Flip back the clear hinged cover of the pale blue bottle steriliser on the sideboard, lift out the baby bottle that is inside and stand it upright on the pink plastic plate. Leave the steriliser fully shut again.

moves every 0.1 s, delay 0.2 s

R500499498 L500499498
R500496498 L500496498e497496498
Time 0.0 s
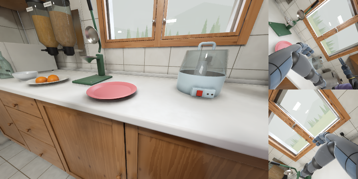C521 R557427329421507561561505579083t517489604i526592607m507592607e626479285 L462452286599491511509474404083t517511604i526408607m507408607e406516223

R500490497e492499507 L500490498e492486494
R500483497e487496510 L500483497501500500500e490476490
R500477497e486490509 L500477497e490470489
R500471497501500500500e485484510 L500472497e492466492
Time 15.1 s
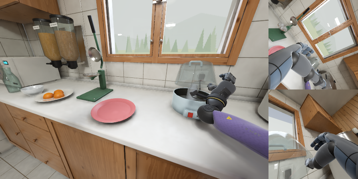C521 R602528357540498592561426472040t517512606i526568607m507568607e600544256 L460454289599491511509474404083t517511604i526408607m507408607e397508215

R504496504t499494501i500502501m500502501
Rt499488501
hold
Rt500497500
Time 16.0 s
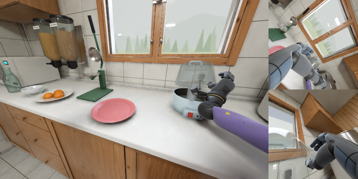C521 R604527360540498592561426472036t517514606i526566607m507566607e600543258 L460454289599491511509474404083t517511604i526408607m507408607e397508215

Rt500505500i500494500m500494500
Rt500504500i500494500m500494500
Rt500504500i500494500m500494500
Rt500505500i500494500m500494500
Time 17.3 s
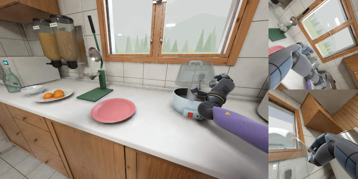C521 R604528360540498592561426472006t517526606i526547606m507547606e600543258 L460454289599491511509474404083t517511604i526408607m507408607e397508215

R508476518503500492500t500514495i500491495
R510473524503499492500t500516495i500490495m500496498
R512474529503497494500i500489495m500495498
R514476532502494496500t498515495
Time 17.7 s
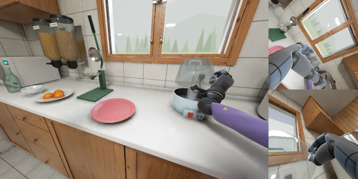C521 R606521366540492591555423469003t519528605i526547606m507547606e601539265 L460454289599491511509474404083t517511604i526408607m507408607e397508215

R515480534500492499500
R515484535499491501500
R516488535498491503500
R516492536496491506500
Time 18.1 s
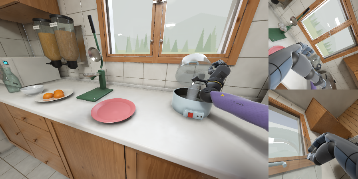C521 R611512381531489594555421473002t520529605i526546606m507546606e602531276 L460454289599491511509474404083t517511604i526408607m507408607e397508215

R515495533496492507500
R512498526496493506500
R509499516497495504500
R504498506t496515495
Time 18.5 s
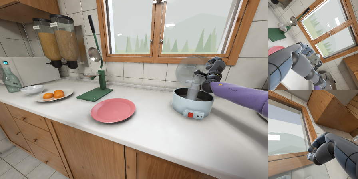C521 R617510397520496598564425484002t520529605i526546606m507546606e599522286 L460454289599491511509474404083t517511604i526408607m507408607e397508215

hold
hold
R500497497
Rt498508498i500495498m500498499
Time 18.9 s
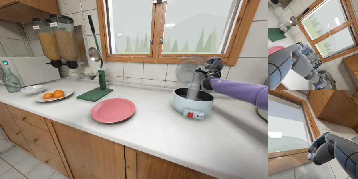C521 R618511400517499599567427488002t519529605i526546606m507546606e599520287 L460454289599491511509474404083t517511604i526408607m507408607e397508215

R500497496t500500499i500501500m500501500
R500497494t500498500i500502500m500502500
Rt500497500i500504500m500504500
R499498495t499491500i500514500m500513500
R499498495t498477499i500524500m500520500
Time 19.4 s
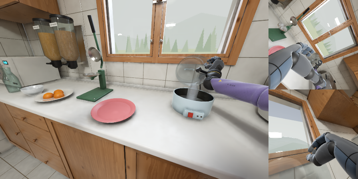C521 R619510400517498599567426487008t520525606i526548606m507548606e600521287 L460454289599491511509474404083t517511604i526408607m507408607e397508215

R498498489t498466498i500532500m500533500
R498497479t498473499i500533500m500529501
R495498470499500501500t499483498m500523500
R490501465496500502500
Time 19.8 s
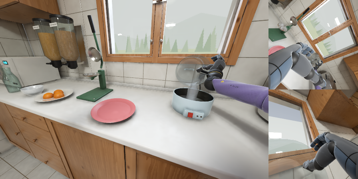C521 R618510395517498599567426488069t518495605i526580607m507580607e603524282 L460454289599491511509474404083t517511604i526408607m507408607e397508215

R487504468492500504500
R486506476489501507500
R487506482486501508500
R487506483485500508500
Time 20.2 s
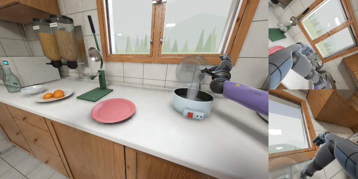C521 R614512383517511598571430495083t517489604i526591607m507591607e608533269 L460454289599491511509475404083t517511604i526408607m507408607e396508215

R488505482485500508500
R488505482485500508500
R488506482485500508500
R488507482484500509500e501501498
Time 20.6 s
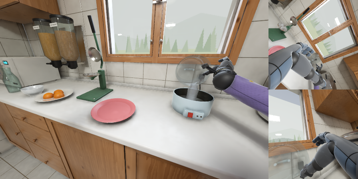C521 R609516375514535593579440510083t517489604i526592607m507592607e608536264 L460454289599491511509475404083t517511604i526408607m507408607e397508215

R489506483485501509500
R489506485485501508500
R490507488484500508500
R491507491484500509500
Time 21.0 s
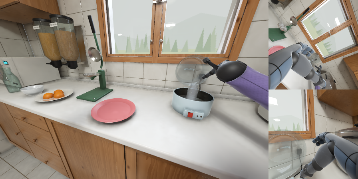C521 R604520368509557582586454522083t517489604i526592607m507592607e608537263 L460454289599491511509474404083t517511604i526408607m507408607e396508215

R492507494485500509500
R493508497485500508500
R494509498484501508500e493493516
R493509498485501508500
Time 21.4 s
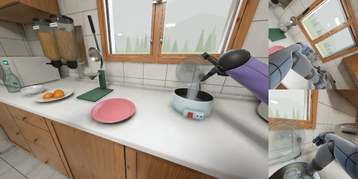C521 R600525365501575566591472531083t517489604i526592607m507592607e604536268 L460454289599491511509474404083t517511604i526408607m507408607e397508215

R494508498485500509500
R493508498485500509500
R495507499487500507500
R496506499490500505500
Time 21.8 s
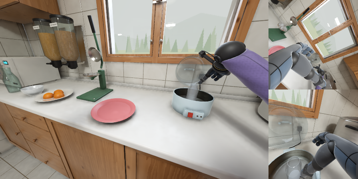C521 R596530364491588547594492534083t517489604i526592607m507592607e601533274 L460454289599491511509475404083t517511604i526408607m507408607e397508215

R498503498494500503500
R499500498497500502500
hold
R500498499
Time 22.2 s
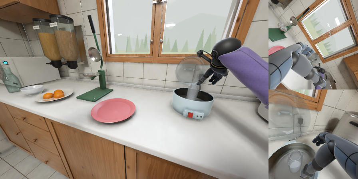C521 R595532364486591538594500535083t517489604i526592607m507592607e599532277 L460454289599491511509474404083t517511604i526408607m507408607e397508215

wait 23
R499499500
R493502508
R487507516
R485512519
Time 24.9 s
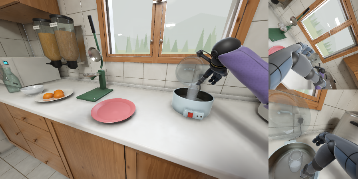C521 R594533366486591538594500535083t517489604i526592607m507592607e597531278 L460454289599491511509475404083t517511604i526408607m507408607e396508215

R487516517
R491518511
R494520506
R497519503
